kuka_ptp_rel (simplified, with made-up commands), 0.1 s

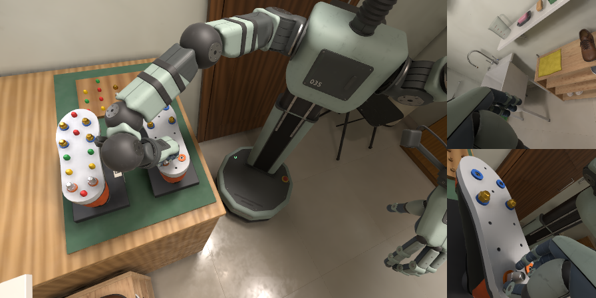R joints 107 24 8 40 -49 -111 -129, 512 -341 190, 0 0 -100, -97 25 0, 10, tips 13 26 104, 13 60 105, 5 37 62, -8 34 55. L joints 150 21 49 97 56 -18 -17, 545 135 380, 0 0 -100, -100 0 0, 81, tips 13 10 103, 18 -89 104, 3 -89 105, -11 -90 102. Torso joints 811. Base. Camera 750 -158 737, -53 -8 -84, -38 91 15

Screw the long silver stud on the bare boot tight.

R: PTP_REL {A1 2.18, A2 1.21, A3 -1.05, A4 3.30, A5 5.32, A6 4.17, A7 0.86}
R: GRIP(7.9)
R: SET_thumb({thumb_x 0.0, thumb_y 1.3, thumb_z 0.0})
L: PTP_REL {A1 0.08, A2 -0.03, A3 0.07, A4 0.12, A5 0.05, A6 0.02, A7 0.11}
